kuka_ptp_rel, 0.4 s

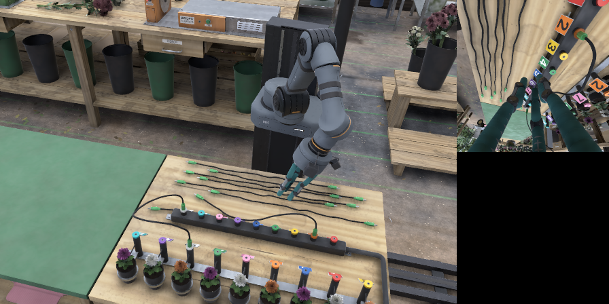R joints -26 -9 19 118 -41 62 54, 485 144 951, 9 -34 -94, 35 89 -29, 26. Torso joints 734. Base. Camera 1415 286 1861, -73 -27 -63, -36 93 2

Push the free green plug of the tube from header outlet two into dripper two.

PTP_REL {A1 4.44, A2 0.52, A3 4.09, A4 -4.16, A5 -1.87, A6 8.05, A7 -21.35}
